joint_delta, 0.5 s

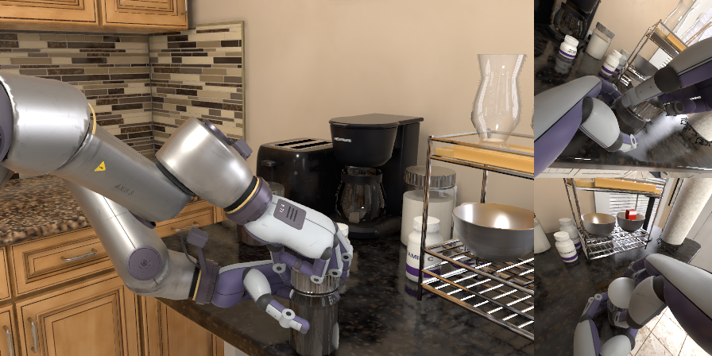R joints -33 28 105 -75 44 132, 595 -31 114, 30 37 -88, 75 -66 -1, 35, tips 10 18 136, 27 98 139, 5 41 91, -11 28 71. L joints -30 38 117 20 -45 48, 597 -39 56, 47 -81 -34, -87 -50 -2, 65, tips 18 -12 137, 26 -94 138, 6 -94 138, -16 -93 134. Camera 253 -624 413, 41 88 -23, 91 -42 0

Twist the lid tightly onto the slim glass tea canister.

R500498500501500503530t506476501i502516499m500496504r500502513 L498500498508502500519t499512500i501489500m500489500r499488500
